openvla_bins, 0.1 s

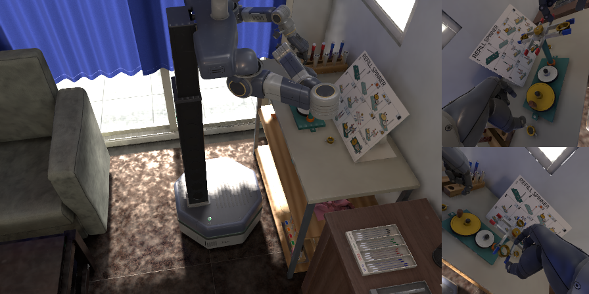R 346 -245 1594, 3 66 75, 96 -22 16, 27, tips 15 18 124, 15 78 125, 6 44 66, -10 42 58, -22 40 52. L 361 -403 1797, 1 66 75, -87 -36 34, 31, tips 15 -15 124, 15 -78 125, 6 -44 74, -10 -41 66, -21 -39 60. Base. Camera 2069, -2 -66 -75

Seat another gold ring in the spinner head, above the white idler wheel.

128 134 126 128 120 118 80 128 128 128 128 128 128 128 129 130 128 126 130 129 127 129 129 130 138 128 137 138 81 128 128 128 128 128 128 128 128 128 128 128 128 128 128 128 128 128 128
